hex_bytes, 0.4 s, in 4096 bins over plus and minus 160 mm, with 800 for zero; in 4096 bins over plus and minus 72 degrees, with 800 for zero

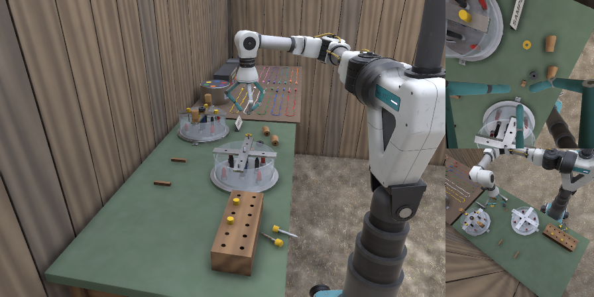R 88 489 1245, 1 100 -2, 91 -2 -41, 42, tips 0 -27 168, 24 14 167, -24 14 168. Base. Camera 625, -1 45 89, 100 2 0

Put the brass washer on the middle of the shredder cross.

A0477781680480A752C2C800800800800800800800800800800800800
